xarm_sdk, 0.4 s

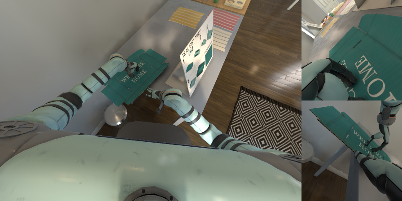R 346 6 816, 0 1 -100, 73 68 1, 24, tips 47 87 63, 22 120 81, 4 126 89. L 538 166 815, 0 0 -100, -89 45 0, 31, tips 12 -17 104, 17 -61 105, 3 -61 105. Base. Head 6 63. Camera 91 7 1400, 38 4 -92, 10 -100 -1
right.set_servo_cartesian([345.5, 6.4, 815.6, 179.6, -0.2, 133.0])
right.set_gripper_position(249)
right.move_thumb(46.8, 86.9, 62.6)
right.move_index(22.5, 120.2, 80.9)
right.move_middle(3.6, 126.0, 89.4)
left.set_servo_cartesian([537.6, 166.1, 815.2, -179.8, -0.1, -117.0])
left.set_gripper_position(327)
left.move_thumb(12.2, -17.3, 104.5)
left.move_index(17.2, -60.6, 105.5)
left.move_middle(3.3, -61.1, 105.0)
base.move(0.0, 0.0, 0.0)
head.move(5.7, 63.0)

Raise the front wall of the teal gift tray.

right.set_servo_cartesian([345.8, 6.5, 815.4, 179.6, -0.2, 133.0])
right.set_gripper_position(256)
right.move_index(22.5, 120.2, 81.9)
right.move_middle(3.6, 129.0, 84.4)
left.set_servo_cartesian([537.5, 166.5, 810.5, -180.0, -0.1, -117.0])
left.set_gripper_position(328)
left.move_thumb(12.5, -18.0, 104.5)
left.move_index(18.7, -61.6, 105.4)
left.move_middle(3.3, -61.2, 105.0)
